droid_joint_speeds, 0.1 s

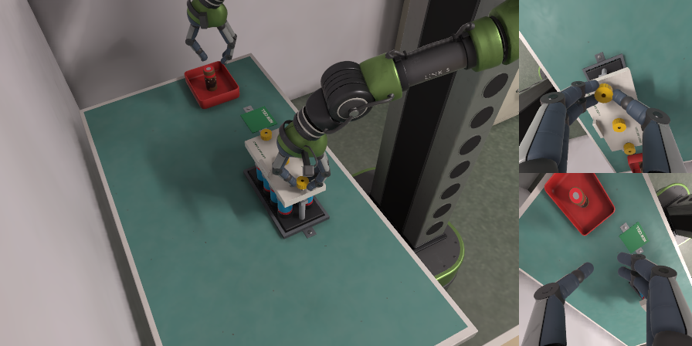R joints 7 -22 104 -22 -47 -145, 367 -287 901, 0 0 -100, -85 53 0, 34, tips 0 -26 145, 12 25 147, -12 25 147. L joints -20 -21 93 7 -33 169, 348 116 845, 0 0 -100, 90 -44 0, 16, tips 0 17 145, 12 -17 146, -12 -16 146. Torso joints 829. Base. Camera 635 618 1557, -24 -60 -76, -90 43 -6

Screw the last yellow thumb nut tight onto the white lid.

[0.00, 0.00, 0.00, 0.00, 0.00, 0.00, 0.73, 0.000, 0.000, 0.000, 0.000, 0.000, 0.000, 0.000, 0.000, 0.000, 0.00, 0.04, -0.09, 0.01, 0.05, -0.02, 0.99, 0.000, 0.000, 0.000, 0.000, 0.000, 0.000, 0.000, 0.000, 0.000, 0.000, 0.000, 0.000, 0.00]
